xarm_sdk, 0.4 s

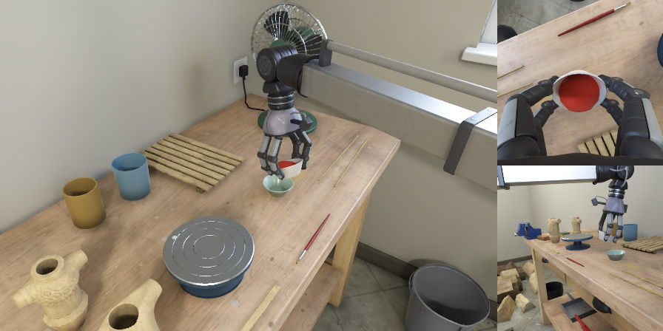R 897 429 977, -23 -9 -97, -44 90 2, 54, tips 19 -37 146, 18 33 146, -18 34 146, -18 -36 146. Camera 223 650 1463, 81 -15 -56, -18 -98 1
arm.set_servo_cartesian([897.1, 429.5, 977.3, 178.8, -13.9, -153.8])
arm.set_gripper_position(361)
arm.move_thumb(18.5, -36.6, 145.9)
arm.move_index(18.4, 32.9, 146.4)
arm.move_middle(-18.4, 34.2, 146.2)
arm.move_ring(-18.4, -35.8, 146.2)

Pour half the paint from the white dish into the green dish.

arm.set_servo_cartesian([897.3, 429.9, 982.7, 178.7, -18.5, -153.8])
arm.set_gripper_position(261)
arm.move_thumb(18.4, -31.9, 145.3)
arm.move_index(18.4, 22.5, 144.4)
arm.move_middle(-18.4, 23.9, 144.4)
arm.move_ring(-18.4, -24.6, 144.5)
